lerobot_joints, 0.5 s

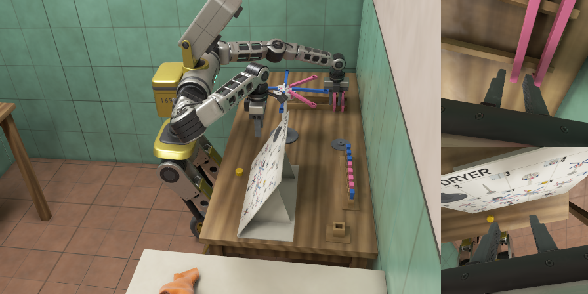R joints 148 69 -120 125 -60 99 55, 305 -276 317, 0 0 -100, -3 -100 0, 46. L joints 85 25 -119 24 117 -74 84, 603 364 56, 0 0 -100, 100 -5 0, 28. Torso joints 355. Base. Camera 437 -1565 1165, -17 80 -58, 99 15 -8
{"right_j1.pos": 148.3, "right_j2.pos": 69.0, "right_j3.pos": -120.2, "right_j4.pos": 125.5, "right_j5.pos": -59.9, "right_j6.pos": 99.4, "right_j7.pos": 55.3, "right_grip.pos": 42, "left_j1.pos": 85.1, "left_j2.pos": 24.5, "left_j3.pos": -118.6, "left_j4.pos": 24.0, "left_j5.pos": 116.6, "left_j6.pos": -74.1, "left_j7.pos": 84.0, "left_grip.pos": 25, "t1.pos": 355.1, "forward.pos": 0.0, "left.pos": 0.0, "turn_left.pos": 0.0}

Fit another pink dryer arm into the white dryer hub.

{"right_j1.pos": 148.2, "right_j2.pos": 69.0, "right_j3.pos": -120.2, "right_j4.pos": 125.5, "right_j5.pos": -59.9, "right_j6.pos": 99.4, "right_j7.pos": 55.3, "right_grip.pos": 42, "left_j1.pos": 82.8, "left_j2.pos": 22.8, "left_j3.pos": -117.7, "left_j4.pos": 20.2, "left_j5.pos": 116.7, "left_j6.pos": -73.8, "left_j7.pos": 82.0, "left_grip.pos": 1, "t1.pos": 355.2, "forward.pos": -0.2, "left.pos": -0.1, "turn_left.pos": 0.0}
